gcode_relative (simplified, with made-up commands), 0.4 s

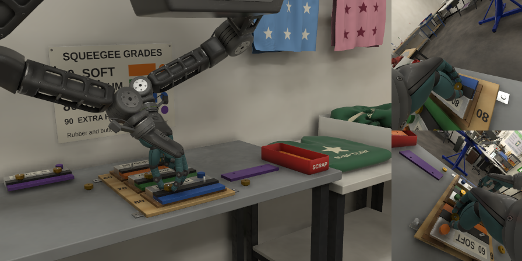R 282 -35 901, 0 0 -100, -100 8 0, 18, tips 15 29 124, 24 63 126, 7 62 125, -10 42 57. L 60 85 900, 0 0 -100, 69 72 0, 17, tips 15 -30 124, 24 -63 125, 6 -61 125, -10 -43 56. Base. Camera -773 578 1236, 80 -56 -21, -58 -82 -3

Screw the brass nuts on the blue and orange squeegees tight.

T1 G91 G1 X-0.7 Y0.2 Z-0.9 A-0.1 B-0.1 C-31.3 S2.9
T2 G91 G1 X-0.4 Y0.0 Z0.3 A0.1 B0.1 C31.7 S28.6
T2 M100 (thumb) -0.4 13.6 2.3
T2 M100 (index) 1.1 -10.5 1.1
T2 M100 (middle) 0.0 -10.3 1.0
